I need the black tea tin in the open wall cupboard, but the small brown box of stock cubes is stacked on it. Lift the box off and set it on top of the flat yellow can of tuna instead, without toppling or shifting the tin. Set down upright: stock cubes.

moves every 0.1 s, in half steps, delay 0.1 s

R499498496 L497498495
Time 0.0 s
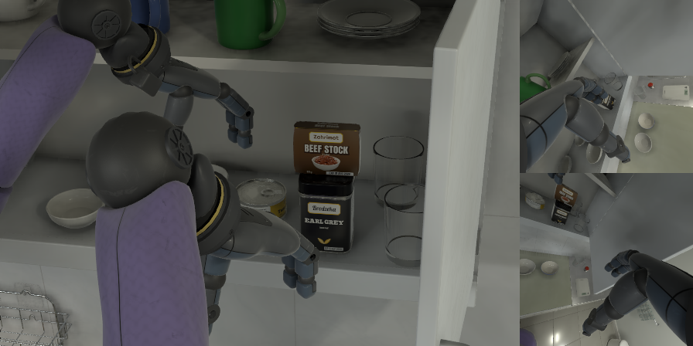C529 R493615397500600500582500558083t517489604i526592607m507592607e478620326 L478612464500600500419500441083t517511604i526408607m507408607e414623431

Lt500502499i500498499m500498499
Lt500508497i500492496m500492496
Lt499514492i500485491m500485491
Lt498516489i500484488m500484489
L499498496t499513489i500486489m500490492
Lm500492493
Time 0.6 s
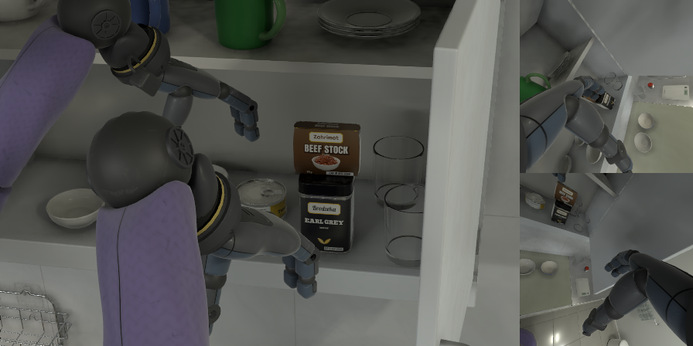C529 R493615397500600500582500558083t517489604i526592607m507592607e478620326 L478612463500600500419500441083t516526596i526393597m507393597e414623431

hold
Lt501501498
hold
L501500498504502501500
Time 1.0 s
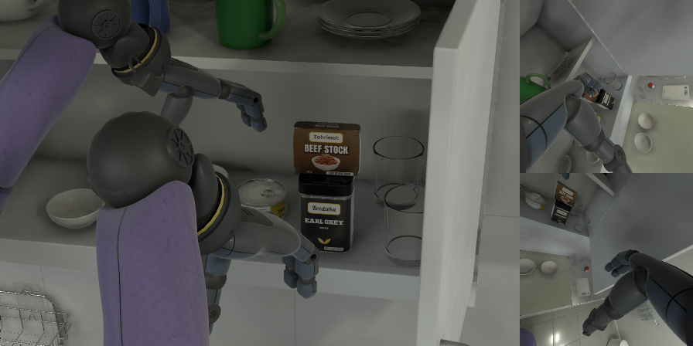C529 R493615397500600500582500558083t517489604i526592607m507592607e478620326 L478612463500600500419500441083t516530590i526387592m507387592e414623430

L504504501510506501500
L508508507518512503500
L512510510524514505500e488506519
L515514513525516505500e489510524
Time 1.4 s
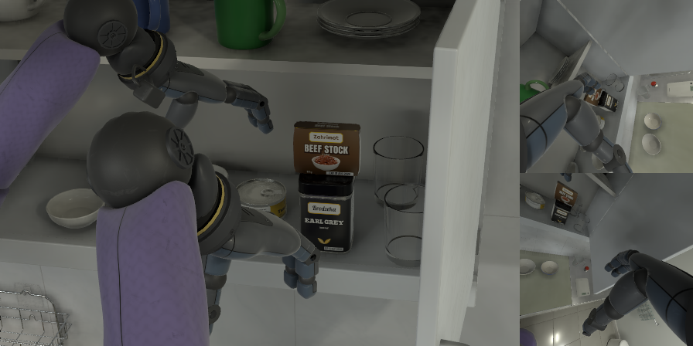C529 R493615397500600500582500558083t517489604i526592607m507592607e478620326 L479613465498600509416504447083t517530590i526387592m507387592e412623432

L519514514527520506500e487508521
L521516514529520507500e489506517
L522516517532520505500e489506516
L524514518532520505500
